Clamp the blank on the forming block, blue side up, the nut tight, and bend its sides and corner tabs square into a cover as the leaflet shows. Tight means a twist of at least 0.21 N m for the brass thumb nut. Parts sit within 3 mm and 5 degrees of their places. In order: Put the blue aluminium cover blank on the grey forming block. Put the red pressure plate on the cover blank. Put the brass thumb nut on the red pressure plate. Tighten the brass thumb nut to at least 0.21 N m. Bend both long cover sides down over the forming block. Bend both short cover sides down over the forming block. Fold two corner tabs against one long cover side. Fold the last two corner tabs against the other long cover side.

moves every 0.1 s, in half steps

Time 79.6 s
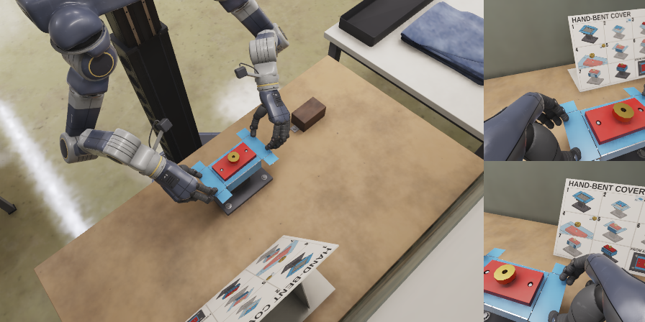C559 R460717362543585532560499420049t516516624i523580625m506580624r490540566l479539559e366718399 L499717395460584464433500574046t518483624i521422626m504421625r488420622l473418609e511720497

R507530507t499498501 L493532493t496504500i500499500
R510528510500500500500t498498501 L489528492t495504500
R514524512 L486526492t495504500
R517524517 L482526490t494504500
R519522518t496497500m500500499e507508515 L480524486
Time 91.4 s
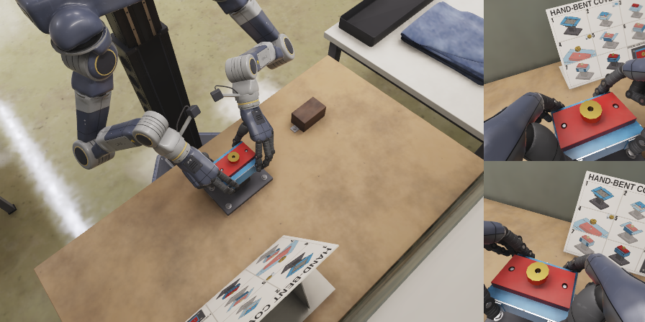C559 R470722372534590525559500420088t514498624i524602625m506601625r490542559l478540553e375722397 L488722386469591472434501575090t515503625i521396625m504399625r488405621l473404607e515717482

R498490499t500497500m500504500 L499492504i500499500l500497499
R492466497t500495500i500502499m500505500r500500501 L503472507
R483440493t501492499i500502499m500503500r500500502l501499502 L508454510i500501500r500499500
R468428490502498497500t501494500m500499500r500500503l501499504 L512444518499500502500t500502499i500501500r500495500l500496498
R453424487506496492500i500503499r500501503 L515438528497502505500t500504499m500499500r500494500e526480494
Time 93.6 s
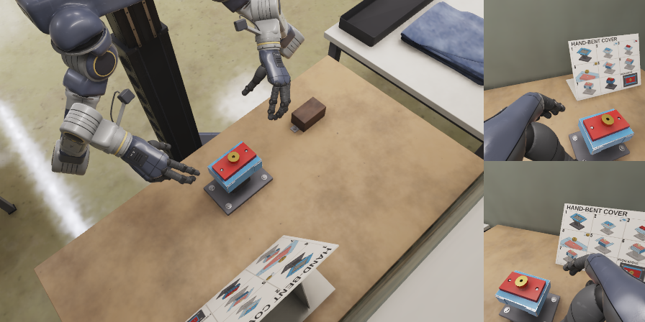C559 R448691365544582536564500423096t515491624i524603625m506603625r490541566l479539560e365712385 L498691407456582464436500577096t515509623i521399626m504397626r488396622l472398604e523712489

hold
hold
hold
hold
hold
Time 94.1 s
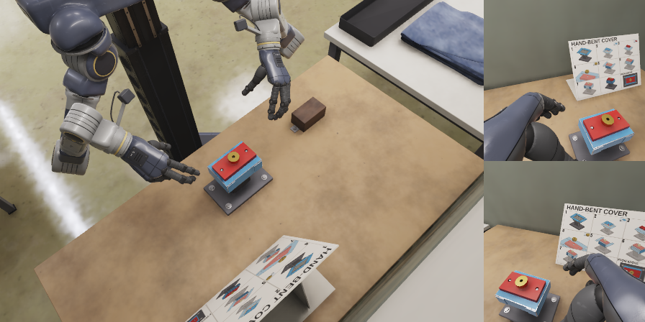C559 R448691365544582536564500423096t515491624i524603625m506603625r490541566l479539560e365712385 L498691407456582464436500577096t515509623i521399626m504397626r488396622l472398604e523712489

done
